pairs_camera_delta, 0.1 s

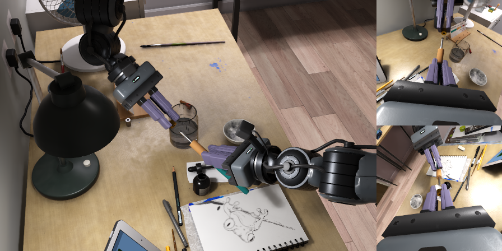R -40 -13 883, 68 72 10, -67 67 -32, 14. L 48 61 859, -69 -7 72, 63 -55 55, 12. Base. Camera 799, -1 -70 -71

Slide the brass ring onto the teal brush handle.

R: position x=+3 y=+6 z=+1 rotation rx=+0.5 ry=-0.7 rz=+0.7 grip=-14 | L: position x=+0 y=+0 z=+0 grip=-12 | base forward=+0 left=+0 turn_left=+0.0
